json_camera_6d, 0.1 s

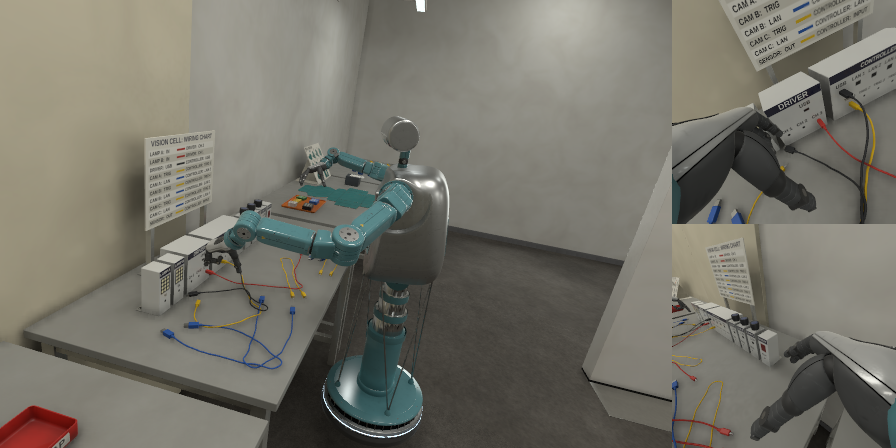R -118 -210 2064, -2 92 -39, -98 -9 -17, 96, tips 15 -12 123, 21 106 124, 4 106 125. L -359 133 1256, -8 80 59, 97 19 -13, 66, tips 15 9 123, 15 -101 125, 6 -43 74. Base. Camera 694, 14 -94 -31
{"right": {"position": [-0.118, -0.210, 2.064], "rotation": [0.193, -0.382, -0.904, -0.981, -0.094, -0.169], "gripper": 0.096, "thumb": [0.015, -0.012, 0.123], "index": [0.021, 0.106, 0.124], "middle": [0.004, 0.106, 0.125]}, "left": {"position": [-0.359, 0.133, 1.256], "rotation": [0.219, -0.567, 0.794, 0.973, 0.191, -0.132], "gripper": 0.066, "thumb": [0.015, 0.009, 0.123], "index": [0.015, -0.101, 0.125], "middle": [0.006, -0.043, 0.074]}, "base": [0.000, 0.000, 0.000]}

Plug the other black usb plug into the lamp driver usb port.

{"right": {"position": [-0.118, -0.209, 2.064], "rotation": [0.193, -0.382, -0.904, -0.981, -0.094, -0.169], "gripper": 0.096, "thumb": [0.015, -0.012, 0.123], "index": [0.021, 0.106, 0.124], "middle": [0.004, 0.106, 0.125]}, "left": {"position": [-0.363, 0.138, 1.258], "rotation": [0.127, -0.600, 0.790, 0.986, 0.162, -0.035], "gripper": 0.046, "thumb": [0.015, -0.006, 0.120], "index": [0.015, -0.086, 0.120], "middle": [0.006, -0.043, 0.075]}, "base": [0.000, 0.000, 0.000]}
